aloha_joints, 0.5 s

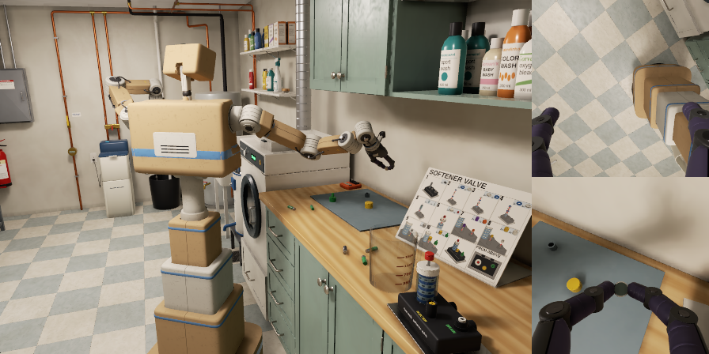R joints 45 46 102 83 -29 -108 39, 174 -820 239, 60 -38 -71, -53 -85 0, 11, tips 0 -13 146, 0 14 146. L joints 132 49 -122 106 -84 26 -128, 366 368 275, 0 0 -100, 0 -100 0, 126, tips 0 75 146, 0 -74 147. Torso joints 619. Base. Camera -1528 -808 642, 92 28 -26, 28 -96 -2
[2.305, 0.847, -2.127, 1.858, -1.465, 0.447, -2.240, 1.00, 0.000, 0.075, 0.146, 0.000, -0.074, 0.147, 0.778, 0.809, 1.788, 1.444, -0.505, -1.880, 0.678, 0.09, 0.000, -0.013, 0.146, 0.000, 0.014, 0.146, 0.619, 0.000, 0.000, 0.000]

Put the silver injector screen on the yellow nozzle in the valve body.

[2.307, 0.849, -2.127, 1.862, -1.465, 0.445, -2.238, 1.00, 0.000, 0.075, 0.146, 0.000, -0.074, 0.147, 0.778, 0.810, 1.789, 1.444, -0.506, -1.882, 0.677, 0.00, 0.000, -0.005, 0.143, 0.000, 0.002, 0.142, 0.619, -0.066, -0.102, -0.307]
